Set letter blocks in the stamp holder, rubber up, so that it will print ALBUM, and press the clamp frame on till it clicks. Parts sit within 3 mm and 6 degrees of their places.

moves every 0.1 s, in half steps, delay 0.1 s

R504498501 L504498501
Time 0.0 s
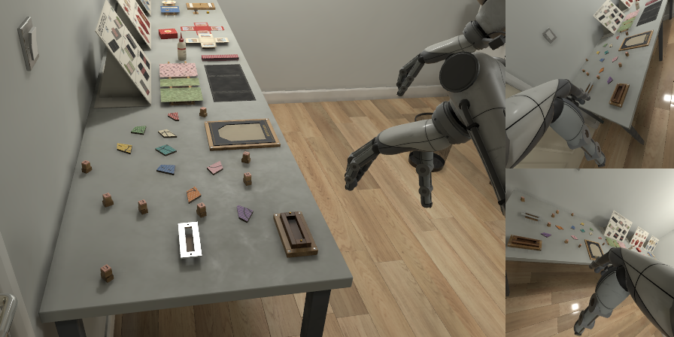C532 R608604500500600500410500544104t509490633i525612635m507613635r489613631e678575559 L565609410500600500590500456104t509510633i525388635m506387635r489387631e598594320

B501499502
B505495508
R502500501 L502498501 B510489515
B515484523
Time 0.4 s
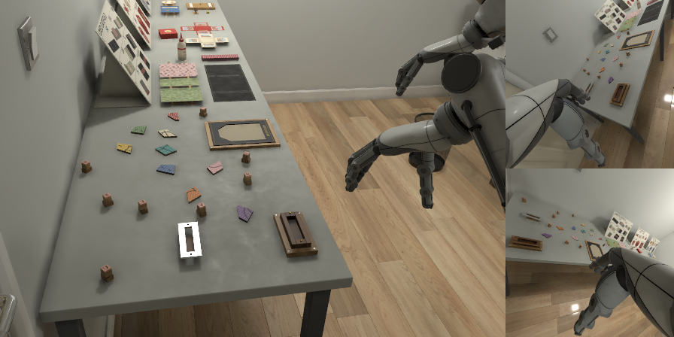C532 R607604499500600500410500543104t509490633i525612635m507613635r489613631e676575560 L565609409500600500590500457104t509510633i525388635m506387635r489387631e599594320

B520479531
B525475539
B529470546
R502498501 B533466551
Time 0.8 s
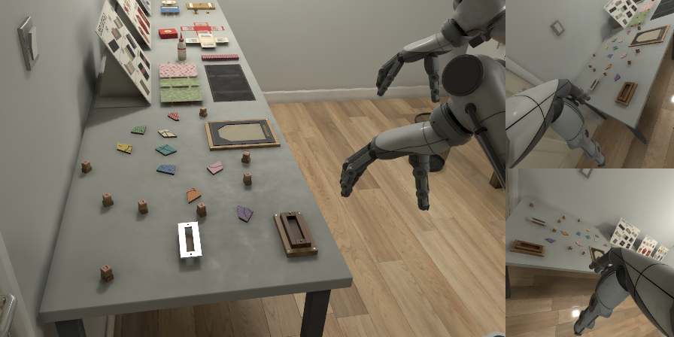C532 R595604500500600500406500533104t509490633i525612635m507613635r489613631e660575566 L562609406500600500594500467104t509510633i525388635m506387635r489387631e604594321

B538463557
B542460563
B545457568
B547454571
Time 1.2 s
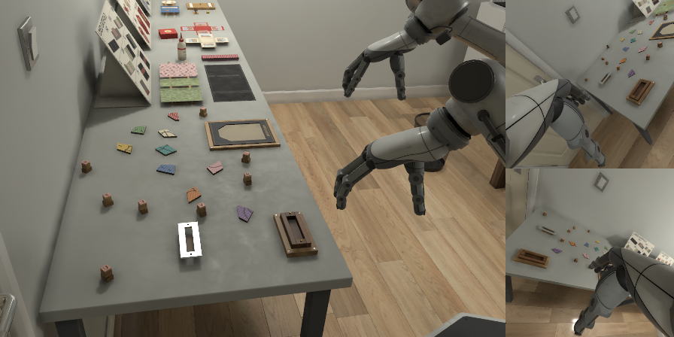C532 R570604498500600500401500514104t509490633i525612635m507613635r489613631e618575576 L558609399500600500599500486104t509510633i525388635m506387635r489387631e617594324

B549452574
B551451577
B553450579
B554450580
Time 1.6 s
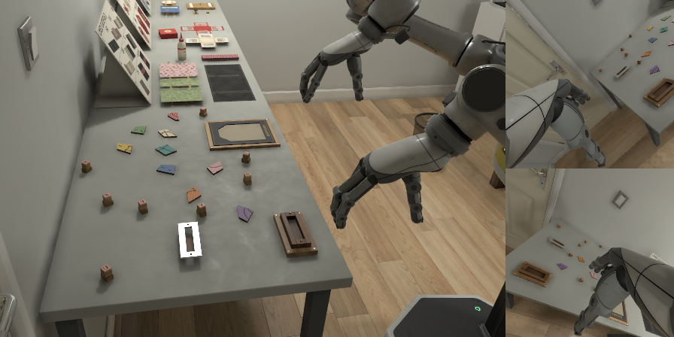C532 R548604491500600500400500494104t509490633i525612635m507613635r489613631e585575577 L555609391500600500600500506104t509510633i525388635m506387635r489387631e626594328

B554449580
B553450579
B552450579
B550452575
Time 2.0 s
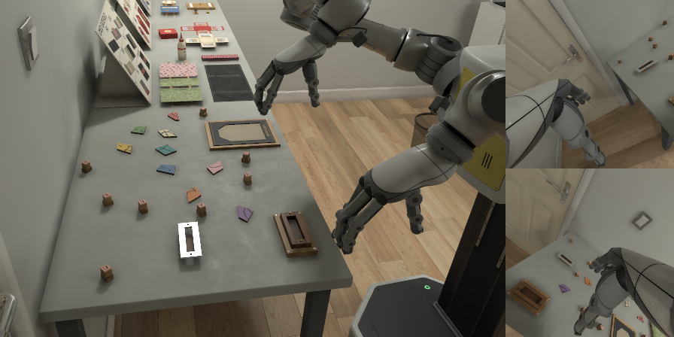C532 R524604476500600500404500471104t509490633i525612635m507613635r489613631e539575568 L554609381500600500596500529104t509510633i525388635m506387635r489387631e638594337

B548454573
B545457569
B542459564
B539462559
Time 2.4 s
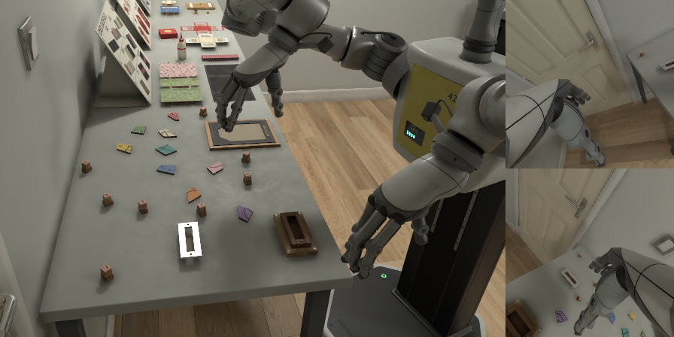C532 R505605459500600500413500451104t509490633i525612635m507613635r489613631e500575552 L555609372500600500587500549104t509510633i525388635m506387635r489387631e647594347

B535465553
B530469546
B526474540
B521479533
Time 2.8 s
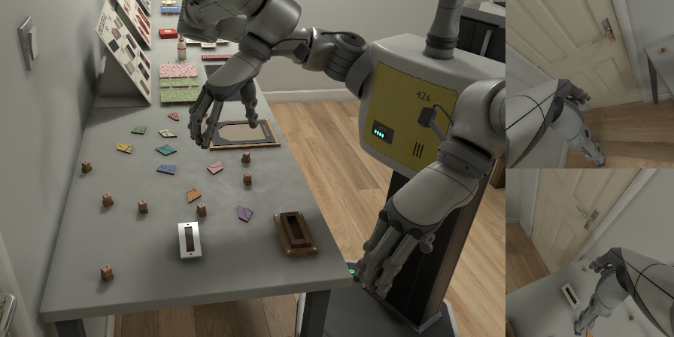C532 R494605443500600500422500437104t509490633i525612635m507613635r489613631e470575531 L557609366500600500578500563104t509510633i525388635m506387635r489387631e652594357

B516483525
B510489517
B506494509
hold
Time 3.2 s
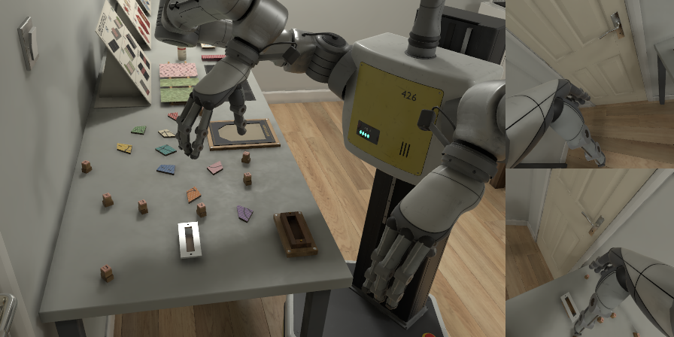C532 R491605437500600500425500433104t509490633i525612635m507613635r489613631e462575524 L558609363500600500574500567104t509510633i525388635m506387635r489387631e654594360

hold
hold
Rm500499500
Ri497500500m499484499r500491501
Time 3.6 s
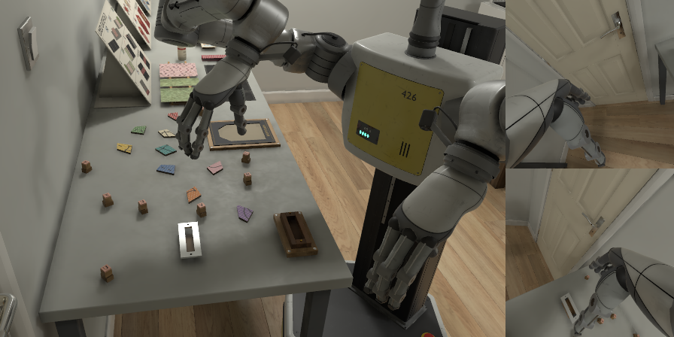C532 R491604437500600500426500433104t509490633i525612635m507613635r489613631e462575523 L558609363500600500574500567104t509510633i525388635m506387635r489387631e653594360

Ri494500500m498457486r499460495
Ri493500499m499441461r500434467
Ri494500499m501454449r500444446
Rm502479461r502473451
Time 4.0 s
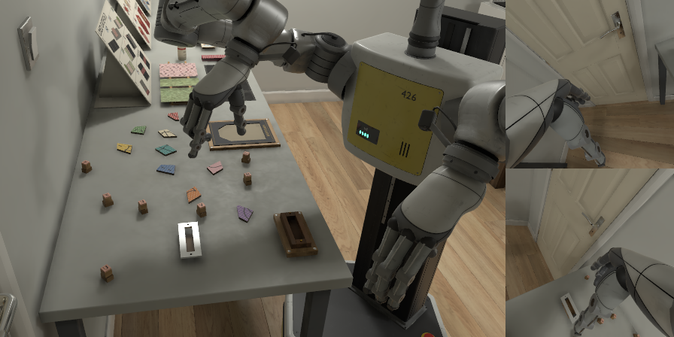C532 R491604437500600500426500433079t509490633i518612634m505558609r487556613e462575523 L558609363500600500574500567104t509510633i525388635m506387635r489387631e653594360

Rm501495482r501495474
Rm501499495r501500490
Rr500500495
Rt500503500i500497501m500500499
